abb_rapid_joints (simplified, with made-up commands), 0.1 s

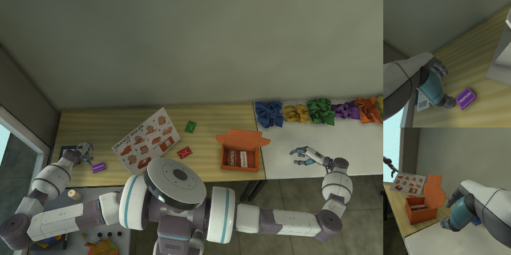R joints 22 79 -22 67 164 -81 -85, 525 -629 975, 4 68 -74, 62 56 55, 23, tips 22 28 153, 22 88 154, 9 54 93. L joints 94 120 -101 125 61 -37 36, 355 648 963, -5 -1 -100, -96 -29 5, 80, tips 21 -8 153, 30 -108 154, 6 -108 154. Torso joints 513. Base. Camera -206 -113 2578, 47 8 -88, 15 -99 -1
T_ROB_R: MoveAbsJ [22.4,79.4,-22.3,67.0,164.4,-80.5,-84.9], v10, fine, tool0;
T_ROB_R: g_MoveTo 23.1;
T_ROB_R: Set_thumb [21.7,27.6,153.1];
T_ROB_R: Set_index [22.4,88.1,154.5];
T_ROB_R: Set_middle [8.9,54.2,92.5];
T_ROB_L: MoveAbsJ [94.1,119.8,-101.0,124.9,60.7,-36.8,36.4], v10, fine, tool0;
T_ROB_L: g_MoveTo 79.9;
T_ROB_L: Set_thumb [21.1,-8.0,153.2];
T_ROB_L: Set_index [29.8,-108.2,154.4];
T_ROB_L: Set_middle [5.6,-108.3,154.4];
Set_torso [513.2];
Set_base [0.0,0.0,0.0];

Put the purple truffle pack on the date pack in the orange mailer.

T_ROB_R: MoveAbsJ [22.6,79.4,-22.3,67.0,164.4,-80.6,-84.8], v20, fine, tool0;
T_ROB_R: Set_thumb [21.6,28.0,153.1];
T_ROB_R: Set_index [22.3,88.2,154.5];
T_ROB_R: Set_middle [8.9,54.2,92.2];
T_ROB_L: MoveAbsJ [95.8,122.7,-106.3,124.0,54.8,-31.9,39.9], v300, fine, tool0;
T_ROB_L: Set_thumb [21.1,-8.6,153.2];
T_ROB_L: Set_index [29.9,-107.7,154.5];
T_ROB_L: Set_middle [5.6,-108.5,154.4];
Set_torso [512.4];
Set_base [-0.1,-0.1,0.0];
